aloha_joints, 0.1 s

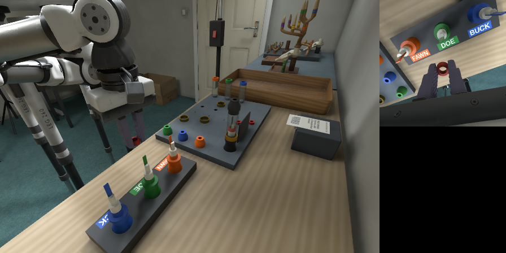R joints 75 103 -75 109 -72 99 -133, 662 -140 161, 0 0 -100, -16 -99 0, 19. Torso joints 543. Camera 947 -325 387, -50 68 -54, 82 57 -4
[1.313, 1.804, -1.308, 1.909, -1.258, 1.734, -2.328, 0.17, 0.543]

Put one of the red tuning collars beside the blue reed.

[1.329, 1.806, -1.311, 1.778, -1.281, 1.770, -2.445, 0.13, 0.543]
